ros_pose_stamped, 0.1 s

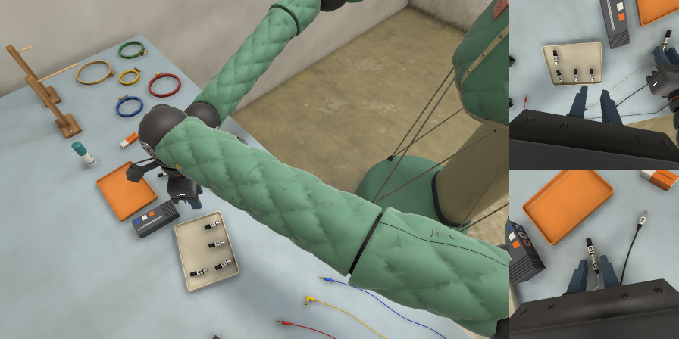R 941 413 817, 48 19 -86, 37 -93 0, 25. L 808 547 946, -5 3 -100, 24 -97 -4, 25. Camera 604 818 1527, 13 -53 -84, -98 -19 -3
right_pose: {position: {x: 0.9407, y: 0.4133, z: 0.8170}, orientation: {x: -0.946, y: -0.184, z: -0.262, w: 0.051}}
right_gripper: {position: 0.0246}
left_pose: {position: {x: 0.8078, y: 0.5469, z: 0.9457}, orientation: {x: -0.992, y: -0.121, z: 0.021, w: 0.019}}
left_gripper: {position: 0.0251}

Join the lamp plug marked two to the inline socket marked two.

right_pose: {position: {x: 0.9399, y: 0.4112, z: 0.8405}, orientation: {x: -0.948, y: -0.176, z: -0.262, w: 0.048}}
right_gripper: {position: 0.0316}
left_pose: {position: {x: 0.8072, y: 0.5471, z: 0.9454}, orientation: {x: -0.992, y: -0.121, z: 0.018, w: 0.020}}
left_gripper: {position: 0.0321}
